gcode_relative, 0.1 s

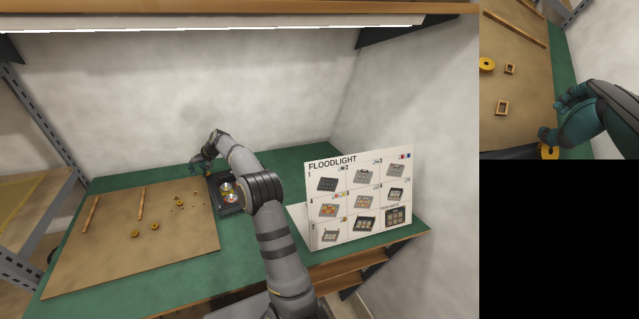R 638 113 77, 0 0 -100, 62 78 0, 34, tips 17 18 104, 18 65 105, 4 65 105. Base. Camera 21 132 619, 75 -25 -62, -31 -95 0

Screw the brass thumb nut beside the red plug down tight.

G91 G1 X3.1 Y-3.4 Z0.2 A0.0 B0.0 C0.0 S32.6
M100 (thumb) -1.1 -0.8 0.1
